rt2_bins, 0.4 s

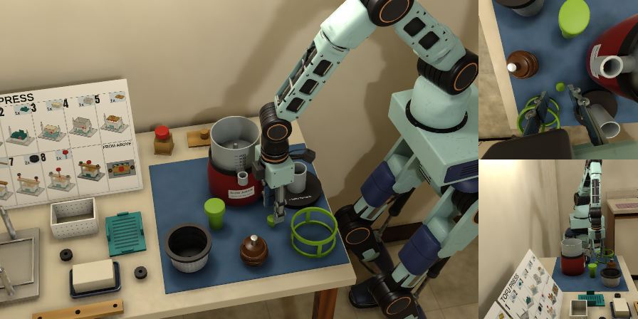R 465 41 80, 0 1 -100, 9 -100 -1, 46. Camera 837 1043 1320, -19 -68 -71, -96 29 -2

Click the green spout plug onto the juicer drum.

0 129 124 115 128 128 128 169
